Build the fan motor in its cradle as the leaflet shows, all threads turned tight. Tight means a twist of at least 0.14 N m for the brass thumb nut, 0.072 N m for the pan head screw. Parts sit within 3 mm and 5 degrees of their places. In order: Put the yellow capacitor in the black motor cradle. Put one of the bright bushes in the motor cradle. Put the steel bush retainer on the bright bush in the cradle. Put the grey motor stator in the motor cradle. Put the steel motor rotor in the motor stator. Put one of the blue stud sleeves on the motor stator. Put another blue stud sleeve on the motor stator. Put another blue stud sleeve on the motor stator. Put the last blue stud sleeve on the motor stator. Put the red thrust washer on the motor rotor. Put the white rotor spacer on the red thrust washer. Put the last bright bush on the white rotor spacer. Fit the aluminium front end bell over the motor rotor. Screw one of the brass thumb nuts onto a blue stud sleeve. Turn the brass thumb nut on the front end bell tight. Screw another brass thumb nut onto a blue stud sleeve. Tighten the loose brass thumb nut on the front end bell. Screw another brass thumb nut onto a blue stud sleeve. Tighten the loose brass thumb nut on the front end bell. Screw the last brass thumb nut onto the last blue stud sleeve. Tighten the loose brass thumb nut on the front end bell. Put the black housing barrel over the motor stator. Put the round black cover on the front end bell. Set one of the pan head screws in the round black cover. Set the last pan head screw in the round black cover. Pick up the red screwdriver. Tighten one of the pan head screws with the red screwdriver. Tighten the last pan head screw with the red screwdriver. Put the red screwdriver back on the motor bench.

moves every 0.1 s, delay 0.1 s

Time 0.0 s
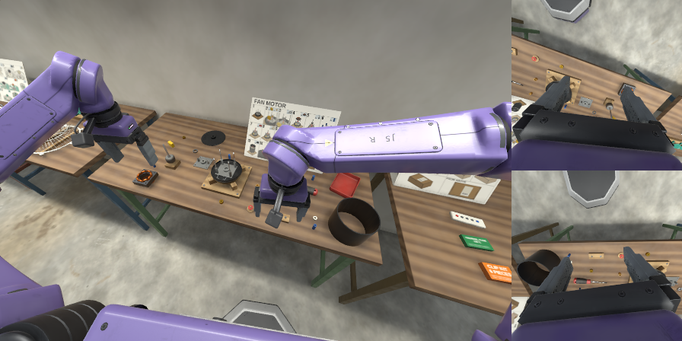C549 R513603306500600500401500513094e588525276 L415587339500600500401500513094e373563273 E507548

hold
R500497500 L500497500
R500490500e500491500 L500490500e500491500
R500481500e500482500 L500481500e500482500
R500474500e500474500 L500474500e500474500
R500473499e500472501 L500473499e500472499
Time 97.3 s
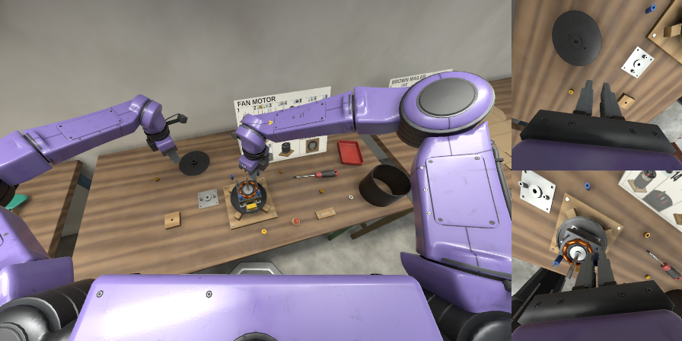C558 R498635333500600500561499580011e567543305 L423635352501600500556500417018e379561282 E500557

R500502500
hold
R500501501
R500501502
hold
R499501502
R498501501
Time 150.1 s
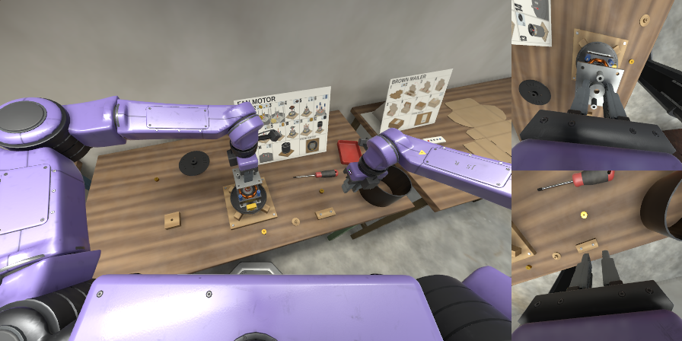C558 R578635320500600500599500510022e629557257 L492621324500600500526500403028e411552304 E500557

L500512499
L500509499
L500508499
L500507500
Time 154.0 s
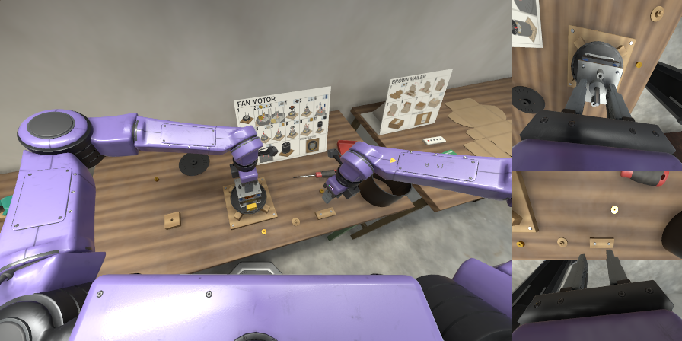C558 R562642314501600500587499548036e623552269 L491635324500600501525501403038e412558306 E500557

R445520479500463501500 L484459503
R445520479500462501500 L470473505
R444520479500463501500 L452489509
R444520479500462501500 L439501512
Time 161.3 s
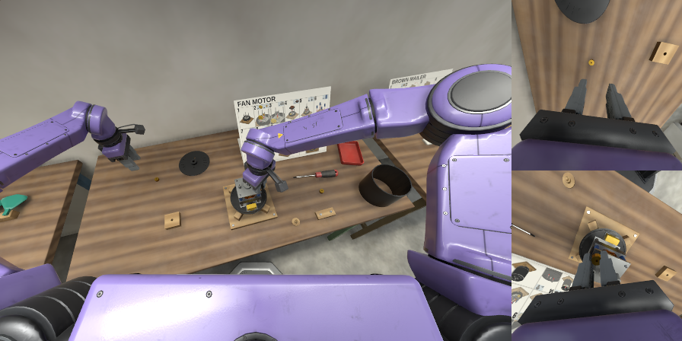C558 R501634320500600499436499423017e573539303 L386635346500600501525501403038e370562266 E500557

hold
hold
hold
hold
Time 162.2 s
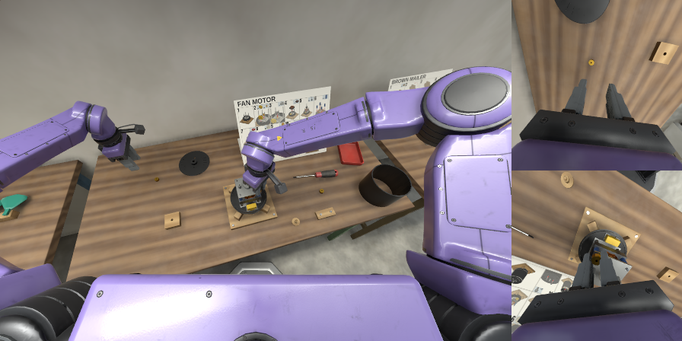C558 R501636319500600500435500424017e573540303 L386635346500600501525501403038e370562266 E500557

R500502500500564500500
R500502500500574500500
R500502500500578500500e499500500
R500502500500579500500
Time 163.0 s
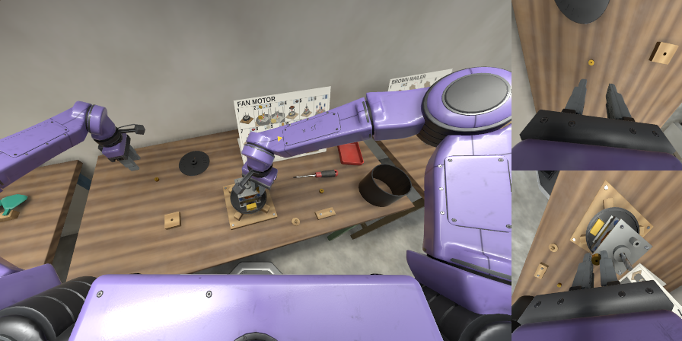C558 R502636320500600500418500557017e573540303 L386635346500600501525501403038e370562266 E500557

R499502501500580500500
R499502501500580500500
R499502501500580500500
R499502501500580500500
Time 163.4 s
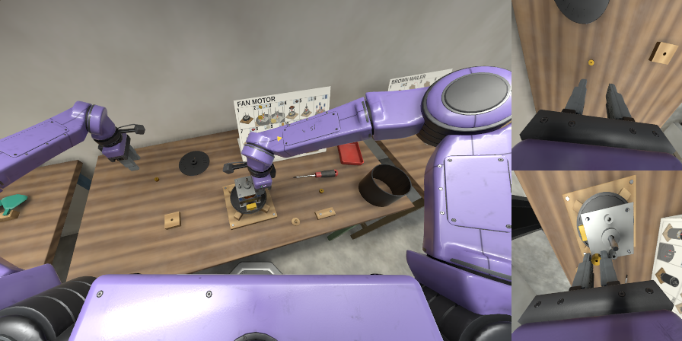C558 R502636320500600500487500599017e573540304 L386635346500600501525501403038e370562266 E500557

R499501501500580500500
R499501501500580500500e498499500
R499501501501580500500
R499501502501580500500
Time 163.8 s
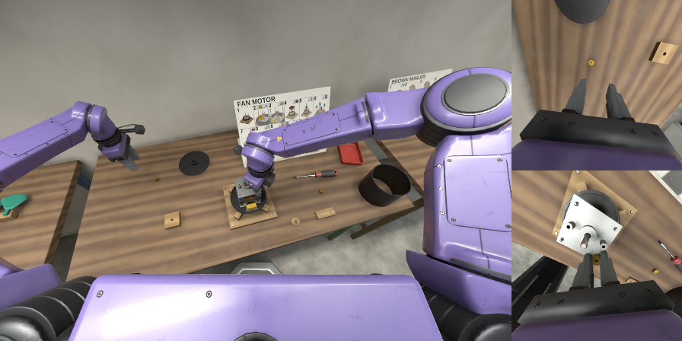C558 R502636319500600500564500577017e573541304 L386635346500600501525501403038e370562266 E500557

R499501502501580500500
R499501502500580500500
R499501502500580500500
R500501502500580500500e498500500
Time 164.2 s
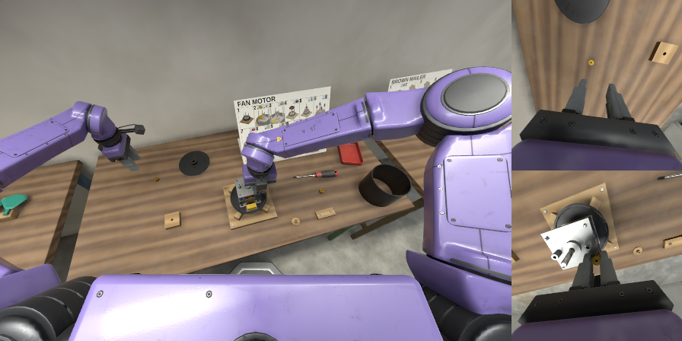C558 R501636319500600500600500504017e573540304 L386635346500600501525501403038e370562266 E500557

R500501502500580500500
R500501502500580499500
R500501502500580499500
R500501502500577499500
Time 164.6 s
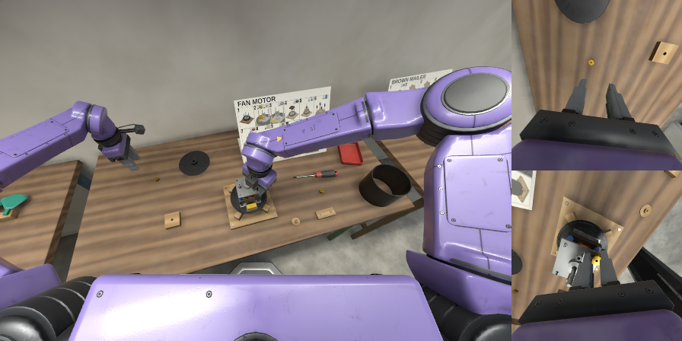C558 R502636319500600500570500429017e573540304 L386635346500600501525501403038e370562266 E500557

R500501501500557500500
R500501501500535500500
hold
hold
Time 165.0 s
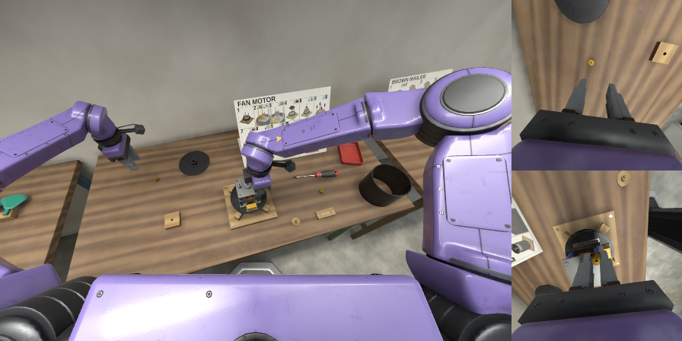C558 R501636319500600500519500402017e573541304 L386635346500600501525501403038e370562266 E500557

hold
hold
R500501501500500500510
R500501501500500500506
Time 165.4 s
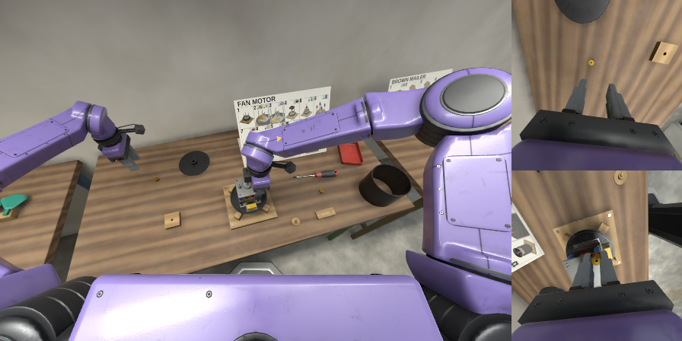C558 R501636319500600500516500401017e573541304 L386635346500600501525501403038e370562266 E500557

hold
hold
R501498500500497500500
R501489500500480500500
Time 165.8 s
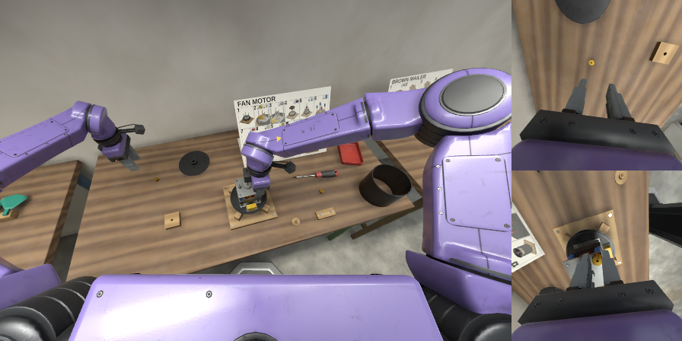C558 R501636319500600500516499401023e573541303 L386635346500600501525501403038e370562266 E500557

R501480500500461500500
R500481500500441500500
R500487500500429500500
R500495500500422500500
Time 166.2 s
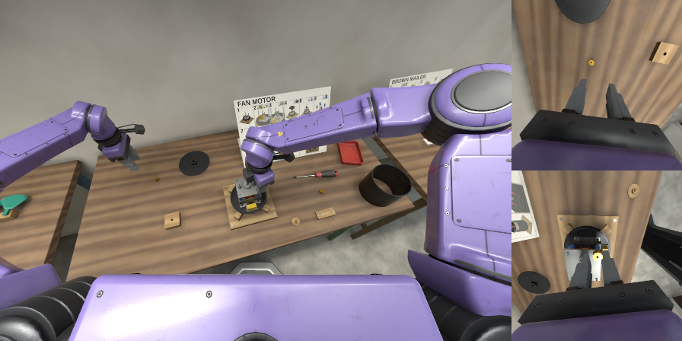C558 R501632320500600500553500415023e574539303 L386635346500600501525501403038e370562266 E500557

R500498500500419500500
R500499500500418500500e499498499
R500500500500418500500
R500500500500418501500
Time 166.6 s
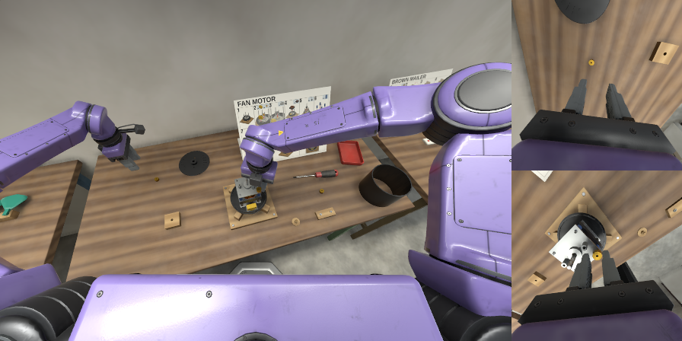C558 R501631319501600500599499484023e574538302 L386635346500600501525501403038e370562266 E500557

R500500500500418501500
R500500500500418501500
R500500500500417500500
R500500500500417500500
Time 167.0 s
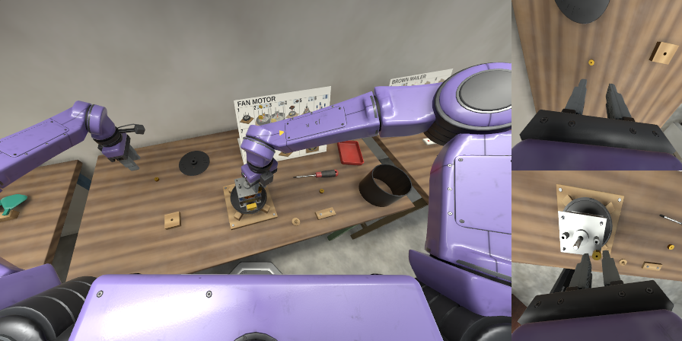C558 R501631320500600500577500564023e575538302 L386635346500600501525501403038e370562266 E500557

R500500500500417500500
R500500500500418500500
R500500500500418501500e500498499
R500500500500418501500
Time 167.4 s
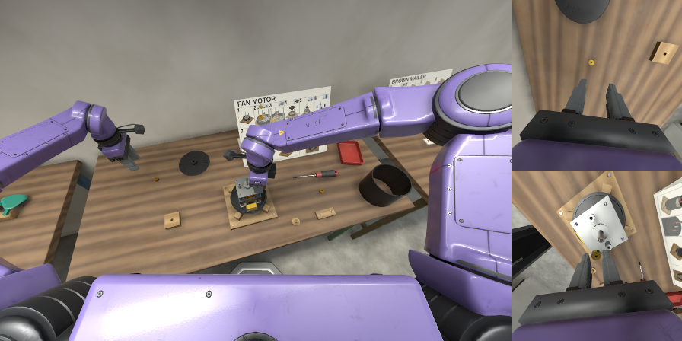C558 R501631320500600500500500600023e575539302 L386635346500600501525501403038e370562266 E500557

R500500500500417501500
R500500499500417500500
R500500500500418500500
R500500500500418500500
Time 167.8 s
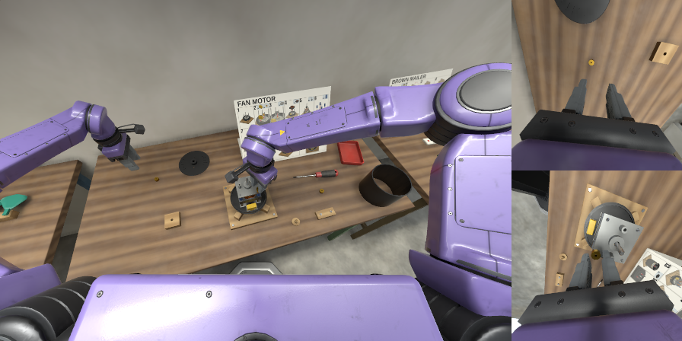C558 R501631320499600500424499565023e575539302 L386635346500600501525501403038e370562266 E500557

R500500500500418500500
R501500500500417501500
R501501499500418501500
R500509499500422501500
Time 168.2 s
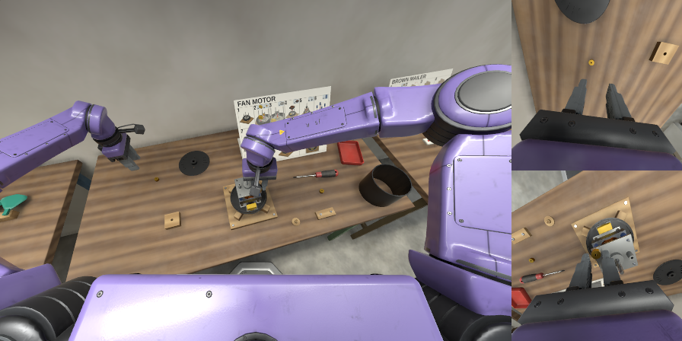C558 R501631320499600499401499484023e575539302 L386635346500600501525501403038e370562266 E500557

R500517499500430500500
R500517500500450500500
R500512500
hold
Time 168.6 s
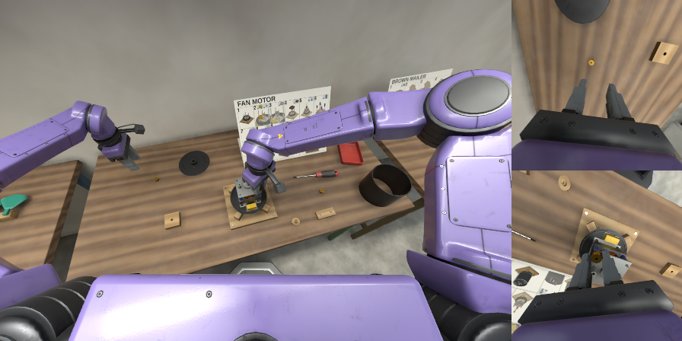C558 R501635319500600499434499425023e574541303 L386635346500600501525501403038e370562266 E500557

hold
hold
hold
R500500500500500500477
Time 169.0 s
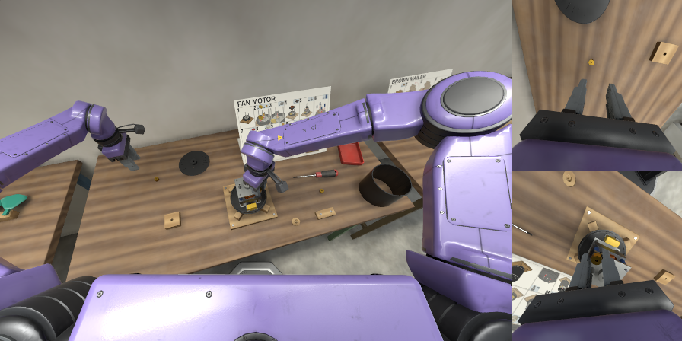C558 R501636319500600499439499421023e574542304 L386635346500600501525501403038e370562266 E500557

hold
hold
hold
R500500500500504500500
R500500500500523500500
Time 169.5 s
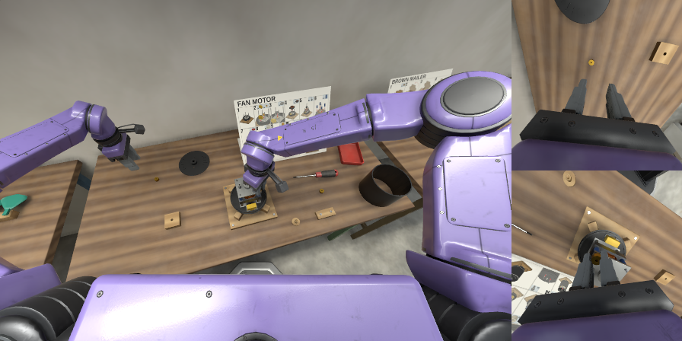C558 R501636319500600499439499421017e574542304 L386635346500600501525501403038e370562266 E500557

R500500500500546499500e499497499
R500500500500565499500
R500500500500574499500
R500500500500578499500
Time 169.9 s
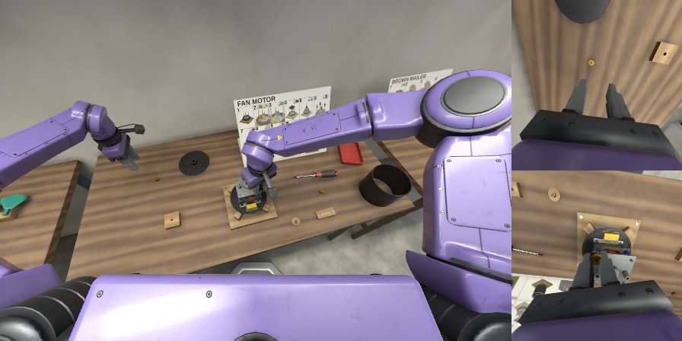C558 R501636319500600499410499456017e574542304 L386635346500600501525501403038e370562266 E500557

R500500500500579499500
R500500500500580499500
R500500500500580499500
R499500500500580499500e499499500
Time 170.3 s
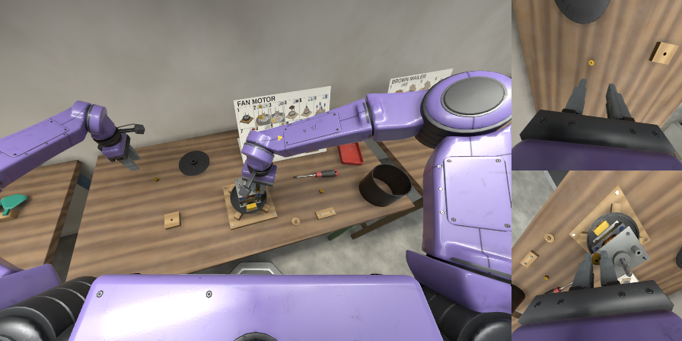C558 R501636319500600499407500536017e574542304 L386635346500600501525501403038e370562266 E500557

R499499500500580499500
R499499500499580499500
R499499500499580499500
R499499500499580499500
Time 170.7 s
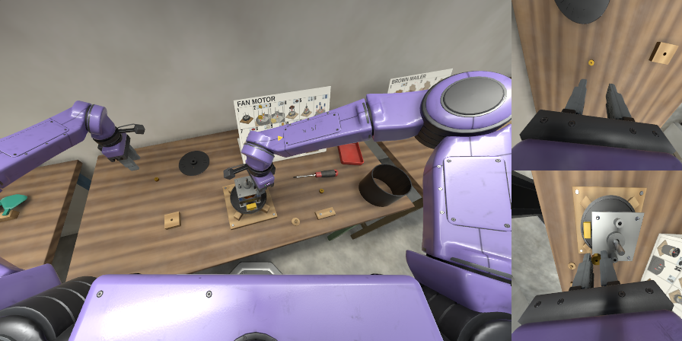C558 R502636319500600499465501594017e574542304 L386635346500600501525501403038e370562266 E500557

R499499500500580499500
R499499501500580499500
R499499501500580499500e500499500
R499499501500580499500
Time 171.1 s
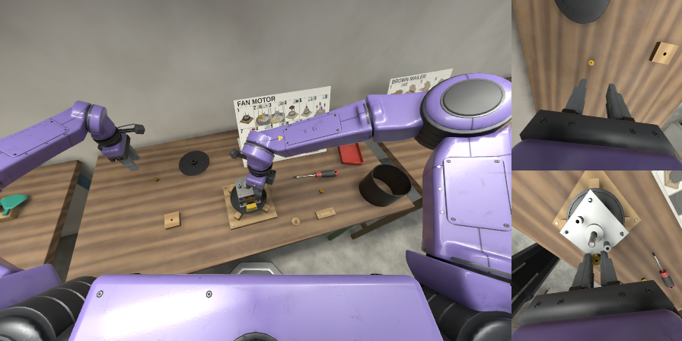C558 R502636319500600498546502589017e574543304 L386635346500600501525501403038e370562266 E500557

R499499501500580499500
R499499501500581499500
R499499502500581499500
R499499502500580499500
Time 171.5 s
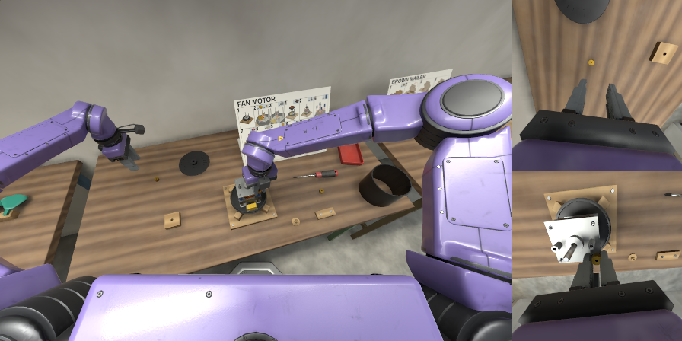C558 R502636319499600498597501524017e575543304 L386635346500600501525501403038e370562266 E500557

R499499502500580499500
R500499502500580498500e499500500
R500499502500580498500
R500499502500580498500
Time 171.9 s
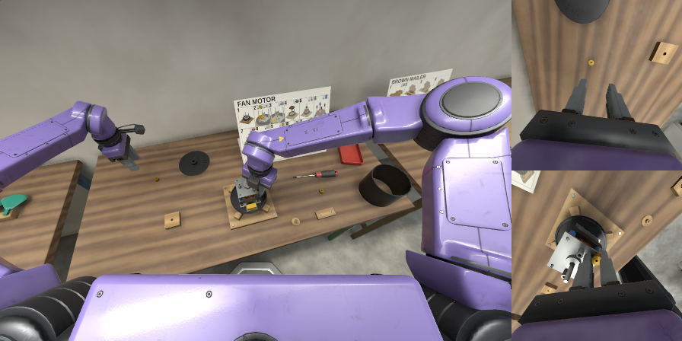C558 R501636319499600499583500444017e575544304 L386635346500600501525501403038e370562266 E500557

R500499502500577499500
R500499501500557499500
R500499501500534500500
hold
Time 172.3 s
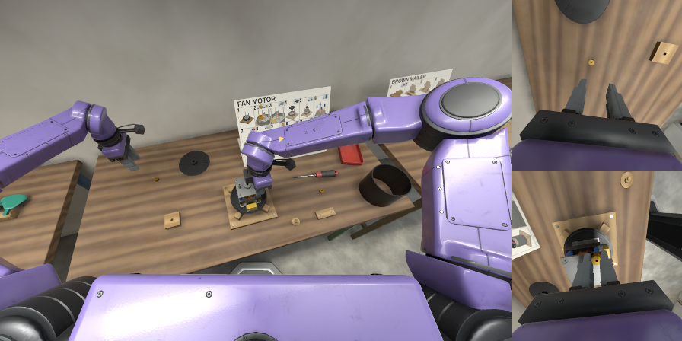C558 R501636319499600499524499403017e575544305 L386635346500600501525501403038e370562266 E500557

hold
hold
hold
R500499501500500500510
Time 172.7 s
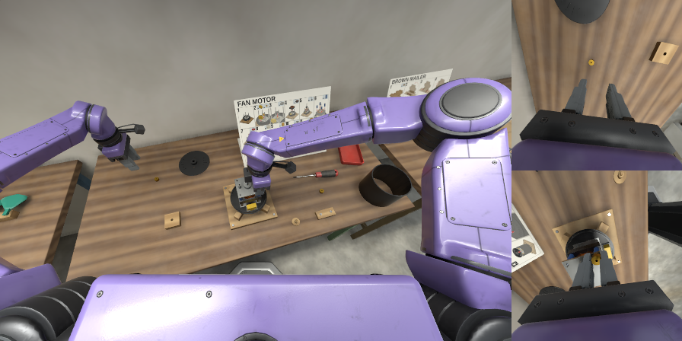C558 R501636319499600499516499401017e576545305 L386635346500600501525501403038e370562266 E500557

R500499501500500500506
hold
hold
R501499500500497500500
R501491500500481500500
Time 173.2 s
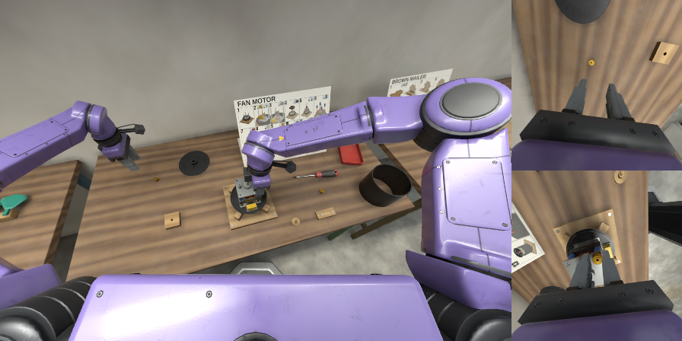C558 R501636319499600499516499401023e576545304 L386635346500600501525501403038e370562266 E500557

R501483500500461500500
R500483500500441500500
R500488499500429501500
R500495499500422501500
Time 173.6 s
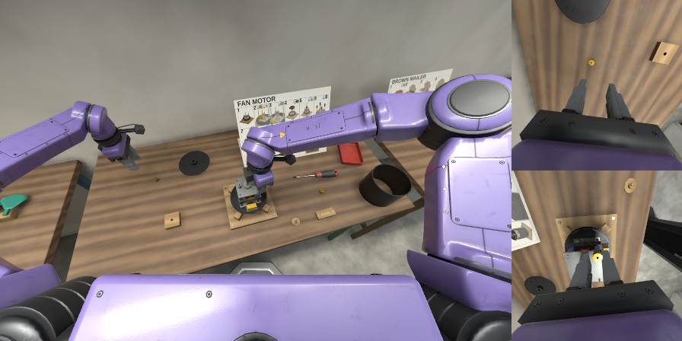C558 R502632320499600499545499411023e576543304 L386635346500600501525501403038e370562266 E500557

R500498500500419501500
R500500500501418501500
R500500500501418501500
R500500500500418501500e498496499
